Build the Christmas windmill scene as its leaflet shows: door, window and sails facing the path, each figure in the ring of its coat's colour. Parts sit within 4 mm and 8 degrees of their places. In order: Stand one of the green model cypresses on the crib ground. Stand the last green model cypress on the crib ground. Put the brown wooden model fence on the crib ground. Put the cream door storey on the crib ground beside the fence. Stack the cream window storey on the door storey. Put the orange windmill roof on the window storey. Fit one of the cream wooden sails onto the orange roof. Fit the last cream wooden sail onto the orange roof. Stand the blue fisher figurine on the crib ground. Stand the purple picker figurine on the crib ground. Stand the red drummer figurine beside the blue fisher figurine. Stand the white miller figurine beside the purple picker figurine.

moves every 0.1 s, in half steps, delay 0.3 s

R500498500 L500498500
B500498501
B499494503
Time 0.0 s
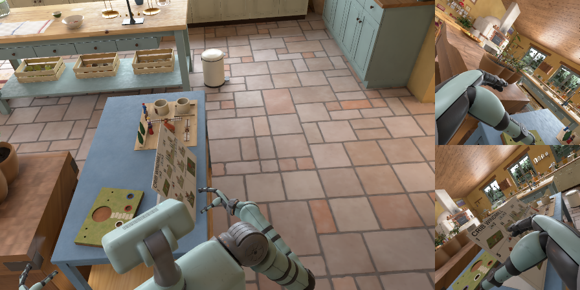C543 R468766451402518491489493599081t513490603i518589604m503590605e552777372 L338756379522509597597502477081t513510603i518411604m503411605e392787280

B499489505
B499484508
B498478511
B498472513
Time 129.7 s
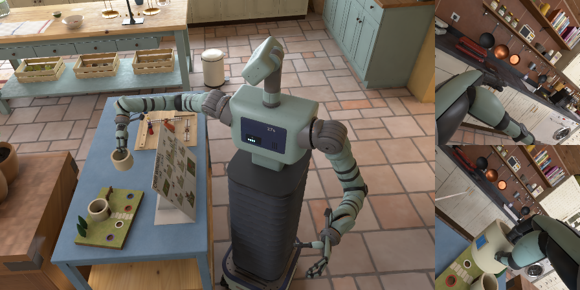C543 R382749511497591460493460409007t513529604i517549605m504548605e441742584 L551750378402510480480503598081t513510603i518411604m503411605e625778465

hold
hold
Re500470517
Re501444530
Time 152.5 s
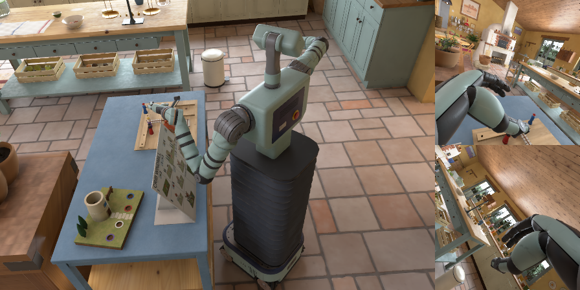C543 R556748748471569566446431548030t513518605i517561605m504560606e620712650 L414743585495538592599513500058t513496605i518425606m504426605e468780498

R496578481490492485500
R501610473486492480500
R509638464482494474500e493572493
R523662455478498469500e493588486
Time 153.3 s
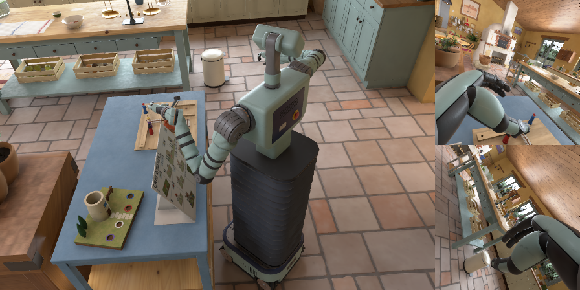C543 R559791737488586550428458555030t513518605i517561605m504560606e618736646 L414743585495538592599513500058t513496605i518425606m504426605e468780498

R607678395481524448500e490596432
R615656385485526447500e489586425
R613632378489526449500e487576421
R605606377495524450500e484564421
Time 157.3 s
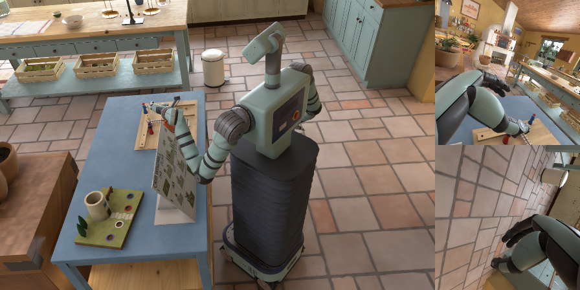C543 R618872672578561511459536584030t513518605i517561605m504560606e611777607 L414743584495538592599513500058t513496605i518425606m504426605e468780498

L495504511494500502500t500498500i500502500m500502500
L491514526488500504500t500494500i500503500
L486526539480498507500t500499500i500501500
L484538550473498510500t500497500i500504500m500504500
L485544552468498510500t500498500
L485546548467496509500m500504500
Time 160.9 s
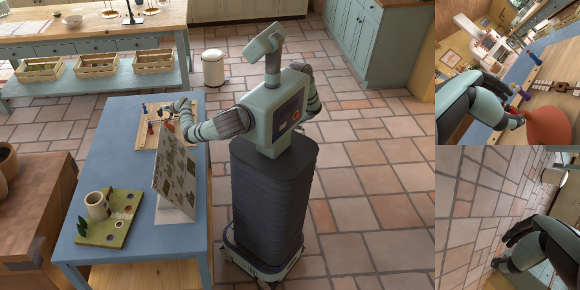C543 R618872672578561511459537584030t513518605i517561605m504560606e611777607 L406797628469594513587533463036t513485604i518436605m504436605e454756540

hold
hold
hold
L499508498
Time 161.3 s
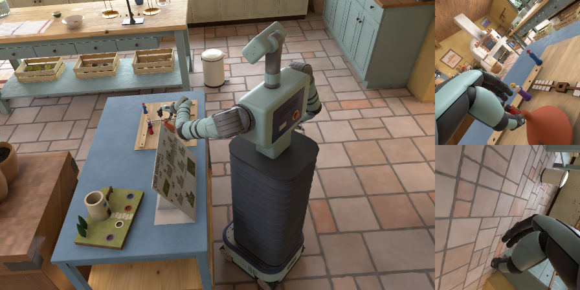C543 R618872672578561511459537584030t513518605i517561605m504560606e611777607 L406798628469594513587533463036t513485604i518436605m504436605e449750540

L497520500
L500526500
L499528498
L500524497
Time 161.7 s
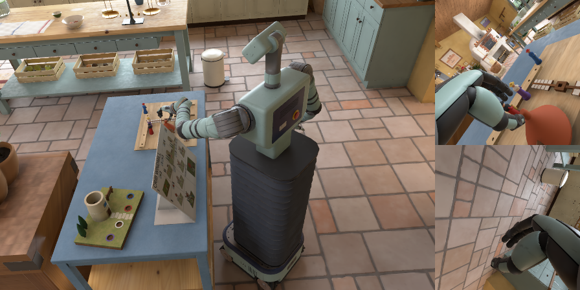C543 R618872672578561511459536584030t513518605i517561605m504560606e611777607 L406800629470594513587533463036t513485604i518436605m504436605e450750541

L500518497
L500508497
hold
hold
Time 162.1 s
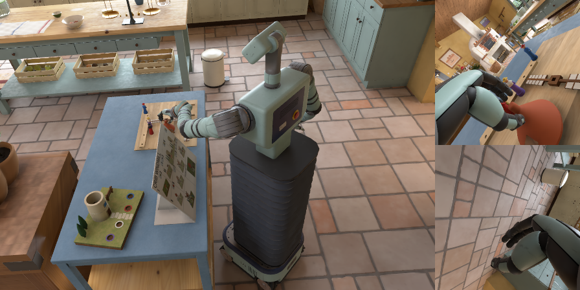C543 R618872672578561511459537584030t513518605i517561605m504560606e611777607 L406806629470594513587533463036t513485604i518436605m504436605e452751543

Lt500495500i500505500m500505500
hold
Li500505500m500505500
Lt500496500i500505500m500505500
Lt500496500i500505500m500505500
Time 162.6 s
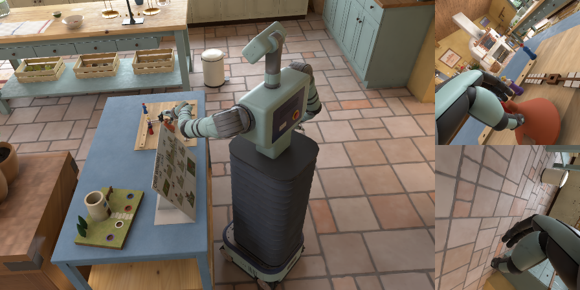C543 R618872672578561511459537584030t513518605i517561605m504560606e611777607 L406807629470594513587533463032t513483604i518438605m504438605e453751544

Li500505500m500505500
Lt500496500i500505500m500505500
Lt500496500i500505500m500505500
Lt500496500i500505500m500505500
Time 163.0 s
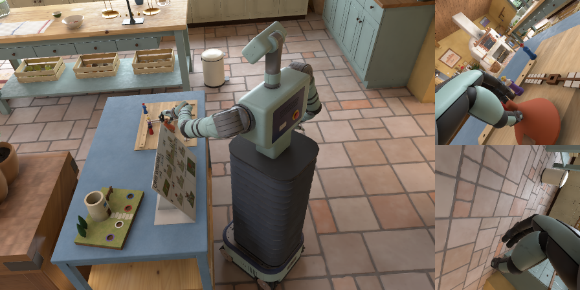C543 R618872672578561511459537584030t513518605i517561605m504560606e611777607 L406806629470594513587533463021t513478604i518445605m504444605e453751544

Lt499496500i500505500m500505500
Lt499495500i500505500m500505500
Lt500495500i500506500
Lt500498499i500502499m500501499
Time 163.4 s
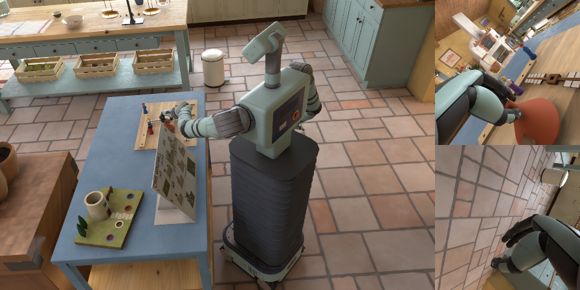C543 R618872672578561511459536584030t513518605i517561605m504560606e611777607 L406806629470594513587533463012t513475605i518450605m504450605e453751544

Lt500494498i500504498m500502498
Lt501489497i499506497m500504498
Lt500491497i499505498m500503498
hold
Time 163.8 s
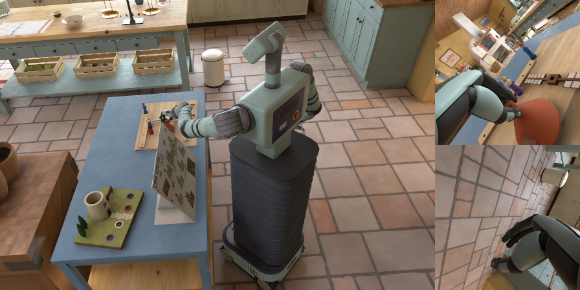C543 R618872672578561511459536584030t513518605i517561605m504560606e611777607 L406806629470594513587533463009t513474605i518452606m504452606e453751544

L499498496500500500500
hold
hold
hold
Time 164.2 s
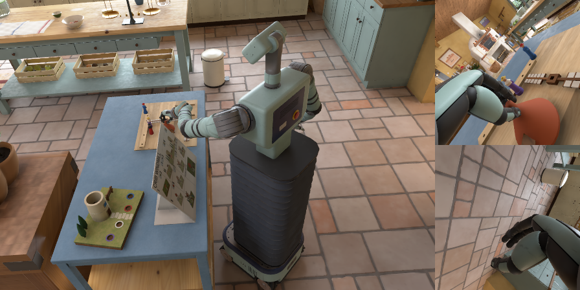C543 R618872672578561511459537584030t513518605i517561605m504560606e611777607 L406807629470595513587533463008t513473604i517452605m503452605e453751544

hold
L500478497e488492496
L498456497500498500500e479488491
L488430494499496498500e475484488
L479408491499494498500e472476488
L466400483500490497500t501492498i500505498m500504499e469470488
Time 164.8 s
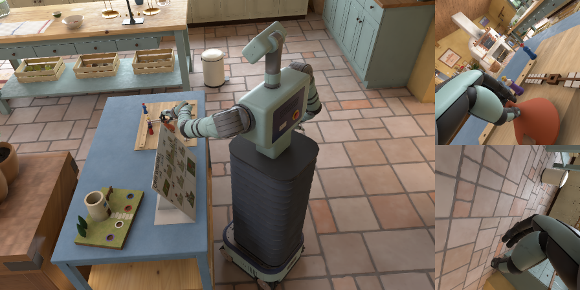C543 R618872672578561511459537584030t513518605i517561605m504560606e611777607 L406805629470595513587533463008t513473604i517453605m503452605e451750543

L453404475500490497500t501491498i500506498e468466489
L441412468498490497500t501490497e468464489
L433418461498488497500t501489497e469462488
L429426455499488496500i499506498m501505498e470464485
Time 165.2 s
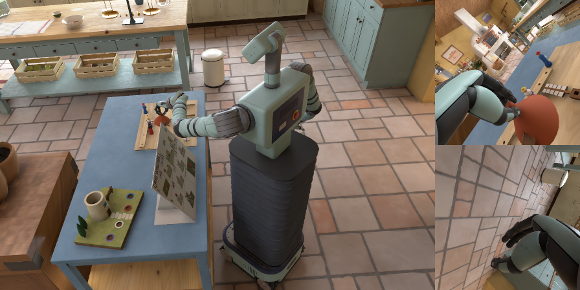C543 R618872672578561511459537584030t513518605i517561605m504560606e611777607 L399785626471595511590531468007t513472604i517454605m503452605e443744539

L427430449499488496500e473462482
L427438441498488497500e473464480
L428446436499488496500e474468477
L429452430499486496500e477472475
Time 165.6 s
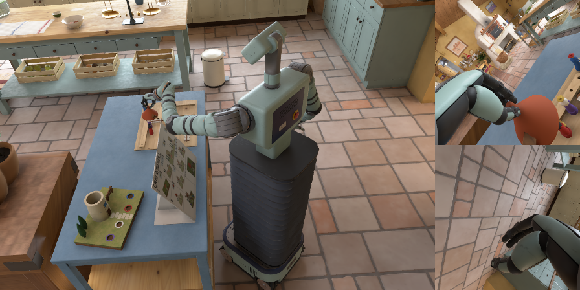C543 R618872672578561511459537584030t513518605i517561605m504560606e612777607 L384768618474596507593527475006t513472604i517454605m503452606e436736535

L431458426498486497500e479472473
L435464421499486496500e480476468
L436468416500486497500e480480465
L439474411500486497500e482482461
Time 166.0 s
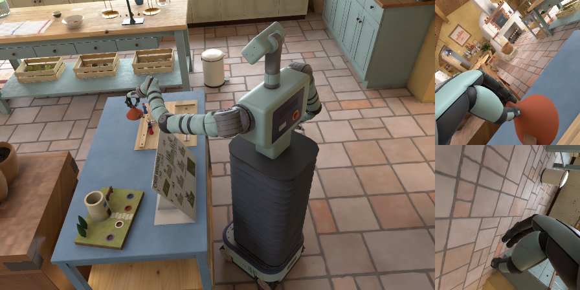C543 R618872672578561511459537584030t513518605i517561605m504560606e612777607 L370759605476597504596524483006t513472604i517454605m504452606e432731531

L446478406499484496500
L452484404498484497500
L457488401499486498500
L462490397500488500500
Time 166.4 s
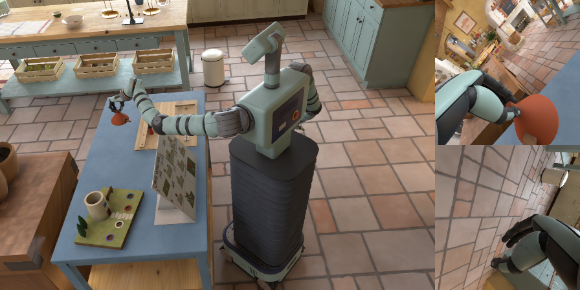C543 R618872672578561511459537584030t513518605i517561605m504560606e612777607 L355752587479598502598521494006t513472604i517454605m504452606e427726522

L466496397500488500500
L473498396500490500500
L478500393499492498500e496496429
L483502392500492500500
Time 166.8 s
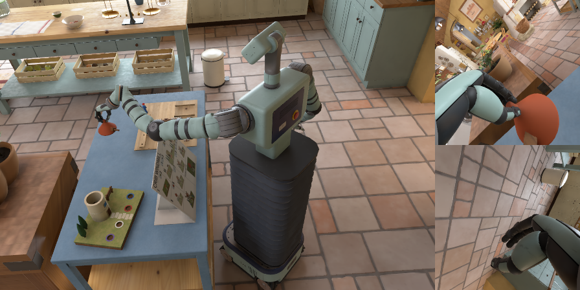C543 R618872672578561511459536584030t513518605i517561605m504560606e612777607 L343751562481598499598519505006t513472604i517454605m504452606e424725507

L488504393500492500500
L495506393500490500500
L498508394500488500500t499489497i500506498
L503510393500488500500
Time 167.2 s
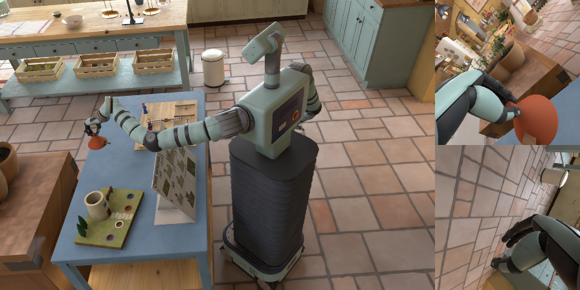C543 R618872672578561511459536584030t513518605i517561605m504560606e612777607 L338752542482598498598519511006t513472604i517454605m504452606e424725495

L508512394500488500500
L514514395499490498500
L517516395499490498500
L521518397500490500500
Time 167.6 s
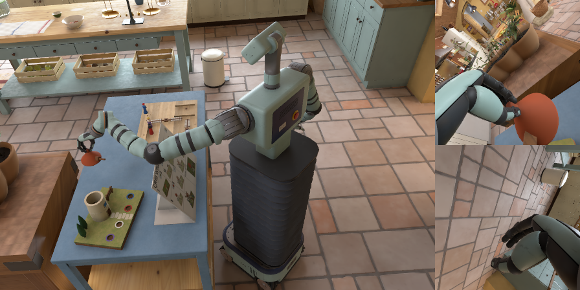C543 R618872672578561511459536584030t513518605i517561605m504560606e612777607 L337755518482598497596519519006t513472605i517454605m504452606e427726478

L524522399500492500500
L525526411500494500500e534478441
L524530429e528482456
L516530460499498498500e514492478
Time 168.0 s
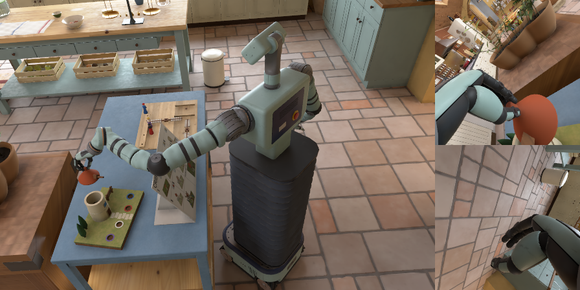C543 R618872672578561512459536584030t513518605i517561605m504560606e611777607 L340760494482598496595518526006t512472605i518455605m504452606e433724462

L508526484e504508495
L503512498e500508500
Le498500501
Lt501489496i500505498
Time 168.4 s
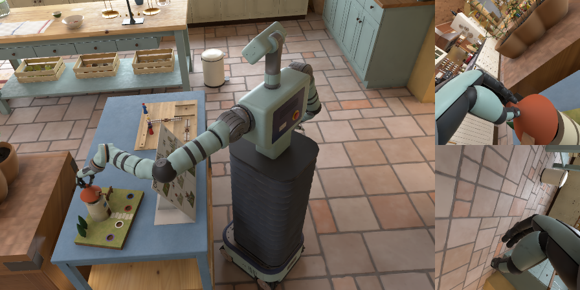C543 R618871672578561512459536584030t513518605i517561605m504560606e611777607 L344768478483598495594518529006t512472605i518455605m504452606e439720452

hold
hold
hold
L504494502
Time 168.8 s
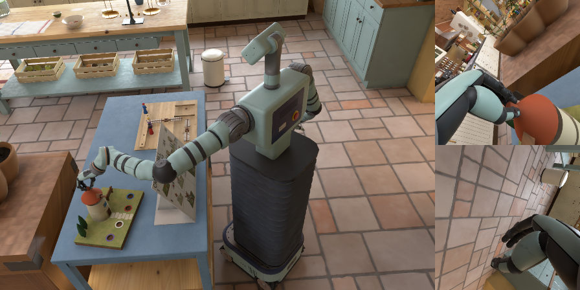C543 R618872672578561512459536584030t513518605i517561605m504560606e612777607 L344770478483598495594518529006t512472605i518455605m504452606e439722452

L503492505
hold
L503494500
hold
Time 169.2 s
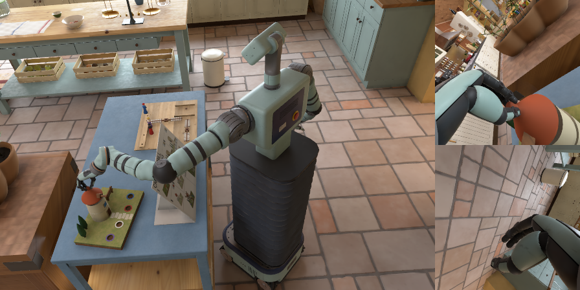C543 R618872672578561512459536584030t513518605i517561605m504560606e612777607 L344770478483598495594518529006t513472604i518455605m504452606e439722452

hold
L501496502497494500500
L501496504496488498500
L499496506496488498500
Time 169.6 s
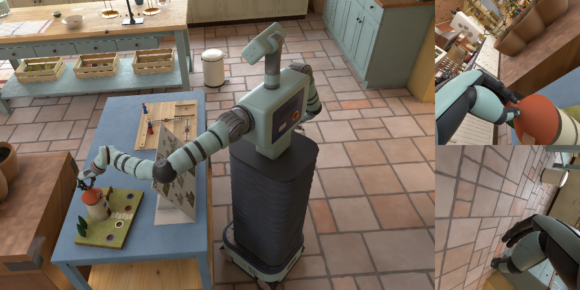C543 R618872672578561512459536584030t513518605i517561605m504560606e612777607 L344770478483598495594518529006t513472604i518455605m504452606e439722452

L501498504496488498500
L502504503t502489496i499504498m500506497
L502510503
L503512500
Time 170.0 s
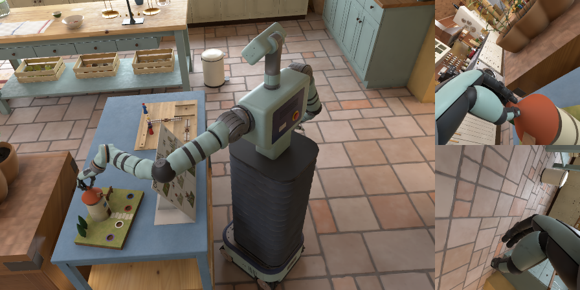C543 R618872672578561512459536584030t513518605i517561605m504560606e612777607 L344770479485598491592517536006t513472604i518455605m504452606e437724456

L503510500500502500500
L503504500
hold
hold
